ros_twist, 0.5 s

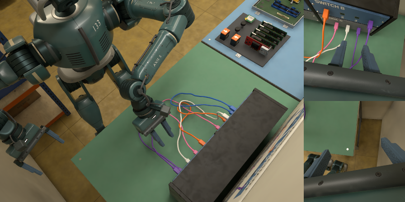R 372 -329 1032, 47 22 -85, 44 -90 0, 110. L 576 13 1050, 58 8 -81, 14 -99 1, 34. Base. Camera 812 -140 1807, -43 23 -87, 60 79 -9

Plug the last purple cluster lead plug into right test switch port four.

right_twist: {linear: {x: 0.000, y: 0.000, z: 0.000}, angular: {x: 0.00, y: 0.00, z: 0.00}}
right_gripper: {position: 0.110}
left_twist: {linear: {x: -0.148, y: 0.107, z: 0.044}, angular: {x: 0.00, y: 0.01, z: 0.01}}
left_gripper: {position: 0.034}
cmd_vel: {linear: {x: 0.000, y: 0.000}, angular: {z: 0.000}}
